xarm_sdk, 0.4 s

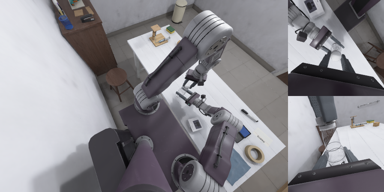R 402 203 76, -20 95 -26, 98 20 0, 59. L 406 186 193, 0 0 -100, -63 78 0, 40. Camera -31 50 826, 17 32 -93, 88 -48 0
right.set_servo_cartesian([402.3, 202.5, 76.0, 179.6, -74.9, 102.1])
right.set_gripper_position(452)
left.set_servo_cartesian([405.9, 185.5, 192.9, -179.9, -0.3, -141.1])
left.set_gripper_position(307)

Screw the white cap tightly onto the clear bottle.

right.set_servo_cartesian([401.9, 202.7, 76.1, 179.6, -74.9, 103.0])
right.set_gripper_position(692)
left.set_servo_cartesian([405.2, 185.8, 192.1, -179.8, -0.1, -142.5])
left.set_gripper_position(538)
